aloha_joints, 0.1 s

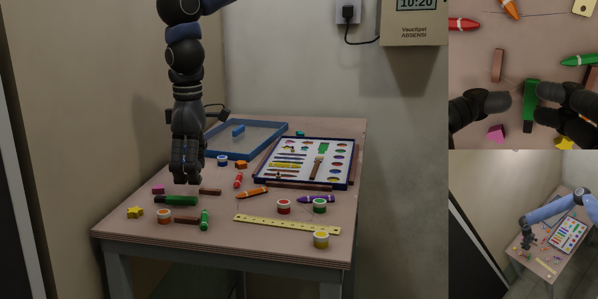R joints 83 36 -108 86 -67 -5 44, 819 -247 55, 1 0 -100, -10 99 0, 24, tips 0 -24 159, 15 22 160, -15 22 160. Torso joints 895. Base. Camera 464 622 437, 29 -90 -32, -96 -29 -5
[1.449, 0.621, -1.880, 1.494, -1.178, -0.086, 0.772, 0.15, 0.000, -0.024, 0.159, 0.015, 0.022, 0.160, -0.015, 0.022, 0.160, 0.895, 0.000, 0.000, 0.000]

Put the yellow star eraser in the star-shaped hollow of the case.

[1.430, 0.535, -1.839, 1.378, -1.195, -0.081, 0.999, 0.16, 0.000, -0.024, 0.159, 0.015, 0.022, 0.160, -0.015, 0.022, 0.160, 0.890, 0.000, 0.000, 0.000]
